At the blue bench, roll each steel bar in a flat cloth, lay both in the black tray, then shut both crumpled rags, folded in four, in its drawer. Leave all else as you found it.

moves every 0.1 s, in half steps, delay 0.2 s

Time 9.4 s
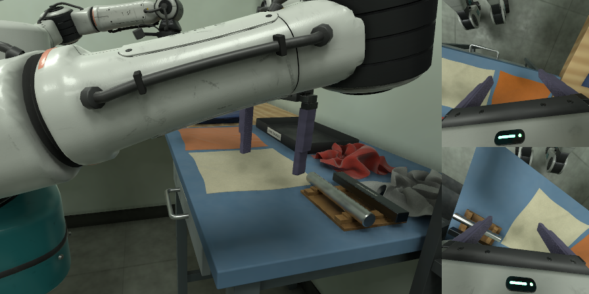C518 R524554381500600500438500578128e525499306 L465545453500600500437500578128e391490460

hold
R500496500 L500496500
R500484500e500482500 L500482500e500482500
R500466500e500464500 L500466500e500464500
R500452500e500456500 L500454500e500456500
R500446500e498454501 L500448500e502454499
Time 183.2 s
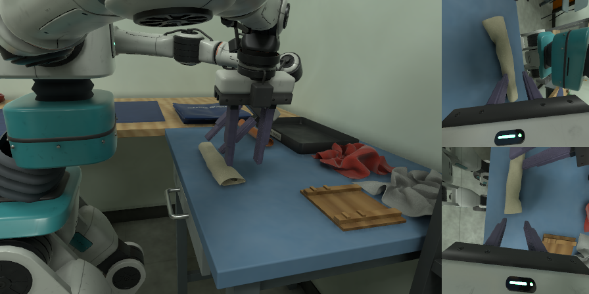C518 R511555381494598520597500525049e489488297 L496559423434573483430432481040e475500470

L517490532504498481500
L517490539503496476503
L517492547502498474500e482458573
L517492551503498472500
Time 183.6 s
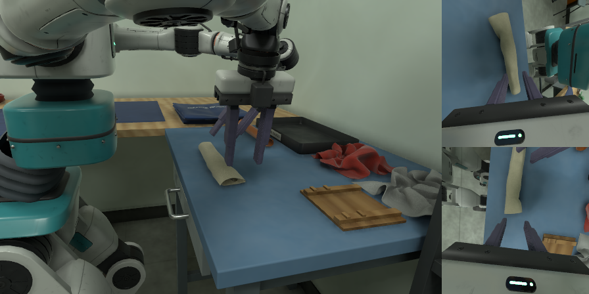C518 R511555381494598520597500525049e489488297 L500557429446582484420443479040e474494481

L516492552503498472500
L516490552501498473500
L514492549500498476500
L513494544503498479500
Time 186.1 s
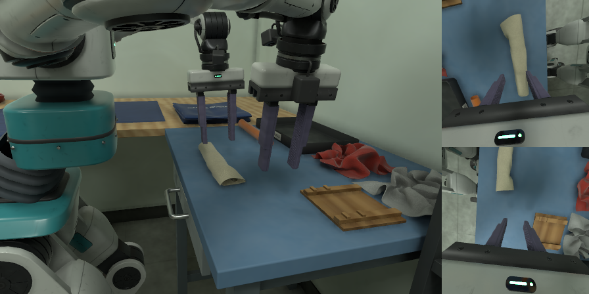C518 R526551366496599516597500525046e486489294 L498558422509600502404509475059e468471488

R518498490 L497518481501500494503
R513500494 L499518491501500497500
R509500496 L499520498
R507500496 L500520500
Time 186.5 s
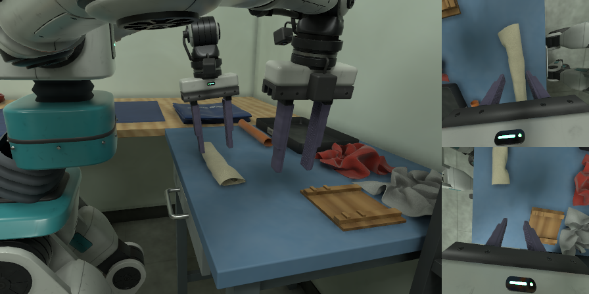C518 R531551363496599514597500526046e487489295 L497562417513599504404514475059e469472483

R505500497 L502520499
R503500498 L503518501
R502500499 L501514502
R502500499 L500508500
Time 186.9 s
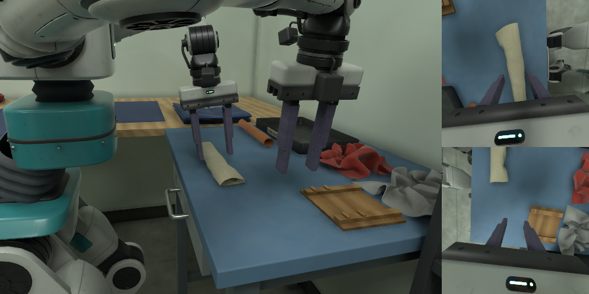C518 R532551363496599514597500525046e487489295 L497566416513599504404514475062e470474482

hold
hold
hold
L500500500500500500496
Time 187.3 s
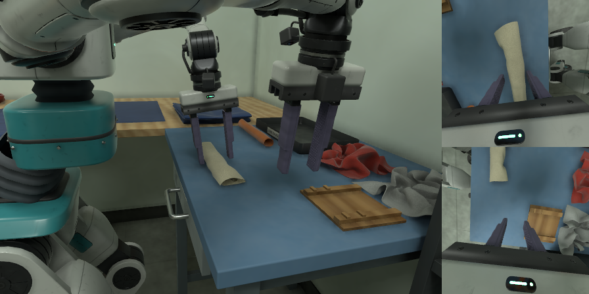C518 R532551362496599514597500526046e487489295 L498567417513599504404514475062e471474482

hold
hold
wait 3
L500500500500500500494
hold
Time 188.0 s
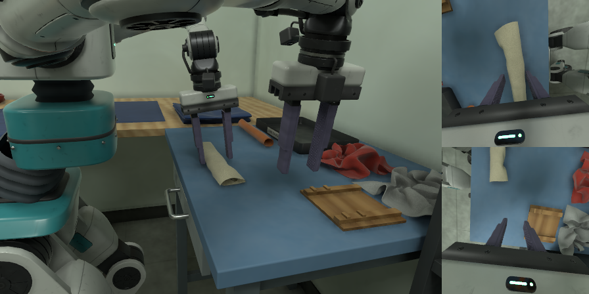C518 R532551363496599514597500526046e488489295 L498567417513599504404514475058e471474482

hold
hold
L500500500500500500492
hold
hold
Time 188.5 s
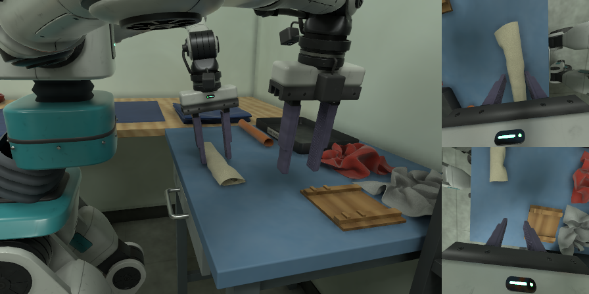C518 R532551363496599514597500526046e488489295 L498567417513599504404514475045e471474482

hold
L500500500500500500489
hold
L501500502500500500497
hold
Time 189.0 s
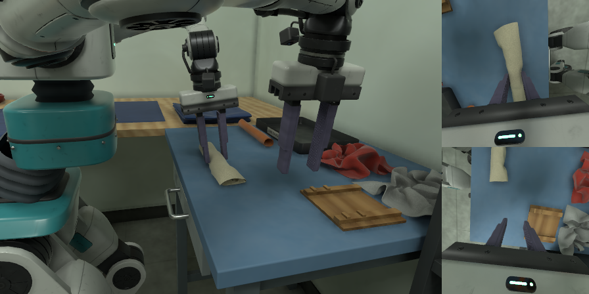C518 R532551362496599514597500526046e487489295 L497567417513599504404514475034e471474482

L500500500500500500490
L500500500500500500490
L500500500500500500490
L500500500500500500490
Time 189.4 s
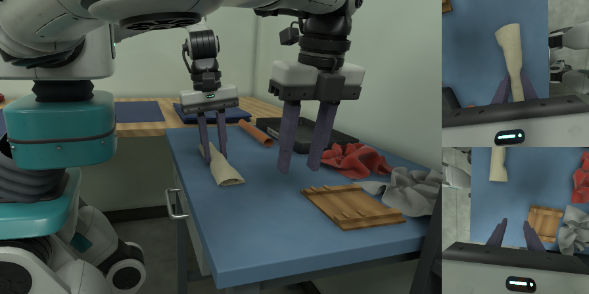C518 R532551362496599514597500526046e487489295 L498567417513599504404514475029e470474482

L500500500500500500490
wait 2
L504494502
L507488507
L511480509
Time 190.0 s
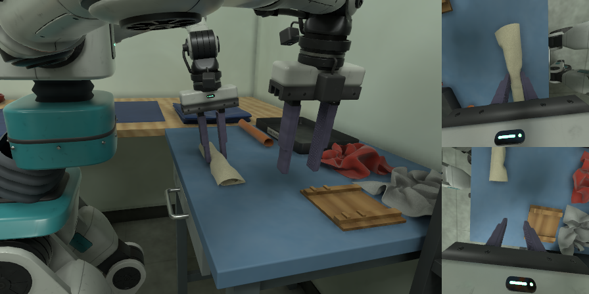C518 R532551362496599514597500526046e487489295 L498567417513599504404513475028e470474482

L511476512
L512474514
L513468513
L512468511
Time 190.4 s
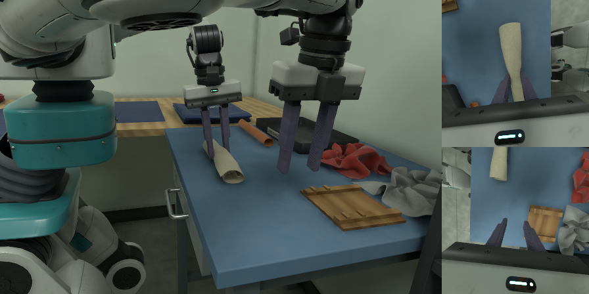C518 R533551363496599514597500526046e487489295 L500563419513599504404513475028e469473485

L509474510
L507482510
L506484506
hold
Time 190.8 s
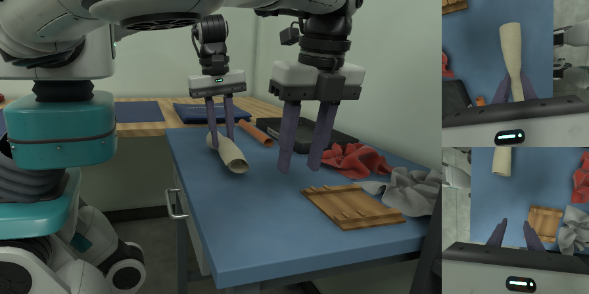C518 R533551363496599514597500526046e487489295 L502558422513599503404514475028e468471487

hold
hold
hold
L511492517
L522488533501500497500
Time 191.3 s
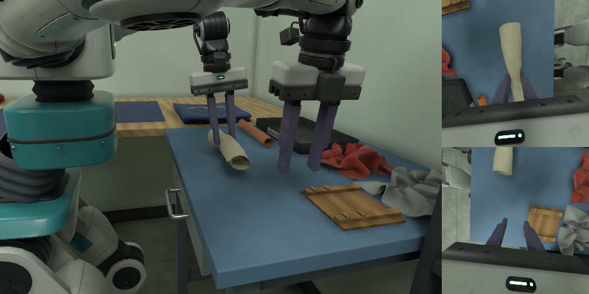C518 R533551363496599514597500526046e487489295 L503557422513599504404514475028e468471487

L532486548
L536484553
L541482557502500499500e487496528
L542482559e486496529
